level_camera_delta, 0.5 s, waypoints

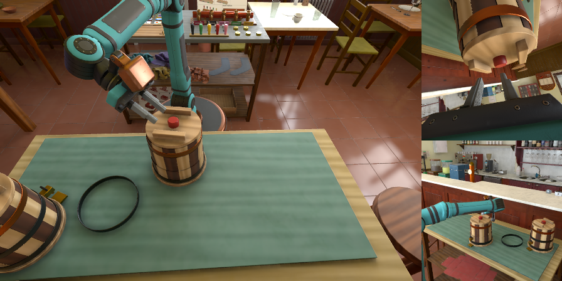R -142 385 421, 77 57 -29, 36 -1 93, 38. Base. Camera 661, 2 76 64, 100 -3 0

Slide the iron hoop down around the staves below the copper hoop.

R410550460521507546482 B500500500
